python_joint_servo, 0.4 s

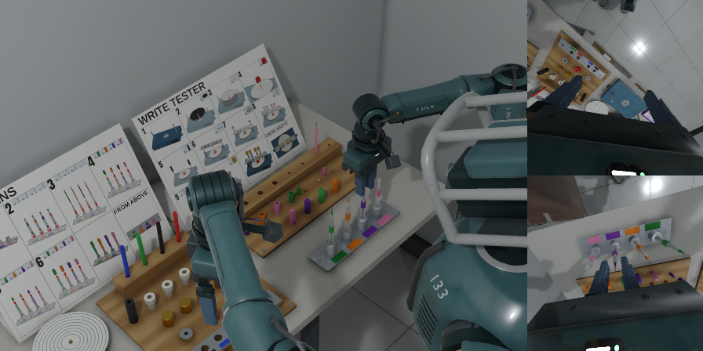R joints 74 97 -75 126 -90 88 -121, 306 -408 989, 0 0 -100, 49 87 0, 22. L joints 126 27 -102 87 -58 97 -122, 452 110 1203, 0 0 -100, 0 100 0, 110. Torso joints 425. Base. Camera 144 819 2134, 23 -71 -67, -96 -27 -4
right.servo_j([1.284, 1.687, -1.313, 2.202, -1.564, 1.528, -2.106])
right.gripper.move(0.022)
left.servo_j([2.206, 0.475, -1.789, 1.520, -1.016, 1.688, -2.126])
left.gripper.move(0.110)
torso.move(0.425)
base.move(0.000, 0.000, 0.000)

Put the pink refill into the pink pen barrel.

right.servo_j([1.311, 1.678, -1.264, 2.160, -1.525, 1.594, -2.125])
left.servo_j([2.206, 0.474, -1.789, 1.519, -1.017, 1.688, -2.126])
